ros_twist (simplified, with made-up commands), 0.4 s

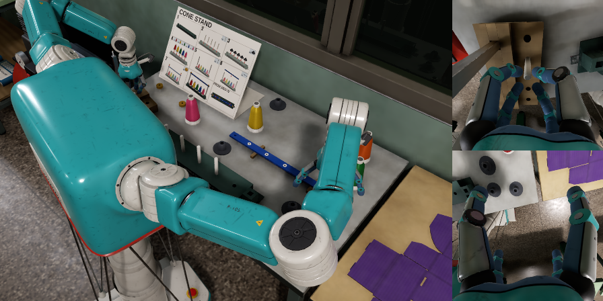R 379 -417 342, -1 0 -100, -72 -69 1, 126, tips 0 -73 123, 72 0 123, 0 72 123, -72 0 123. L 294 441 118, 1 0 -100, 69 -72 0, 23, tips 0 18 123, 19 0 123, 0 -18 123, -19 0 123. Base. Camera -171 -786 1116, 40 56 -72, 81 -59 -1

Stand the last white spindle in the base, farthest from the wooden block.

right_twist: {linear: {x: 0.000, y: 0.000, z: 0.000}, angular: {x: 0.00, y: 0.00, z: 0.00}}
right_gripper: {position: 0.126}
right_thumb: {thumb_x: 0.000, thumb_y: 0.000, thumb_z: 0.000}
right_index: {index_x: 0.000, index_y: 0.000, index_z: 0.000}
right_middle: {middle_x: 0.000, middle_y: 0.000, middle_z: 0.000}
right_ring: {ring_x: 0.000, ring_y: 0.000, ring_z: 0.000}
left_twist: {linear: {x: 0.001, y: 0.001, z: -0.053}, angular: {x: 0.00, y: 0.00, z: 0.00}}
left_gripper: {position: 0.007}
left_thumb: {thumb_x: 0.000, thumb_y: -0.017, thumb_z: 0.000}
left_index: {index_x: -0.017, index_y: 0.000, index_z: 0.001}
left_middle: {middle_x: 0.000, middle_y: 0.021, middle_z: 0.001}
left_ring: {ring_x: 0.017, ring_y: 0.000, ring_z: 0.001}
cmd_vel: {linear: {x: 0.000, y: 0.000}, angular: {z: 0.000}}
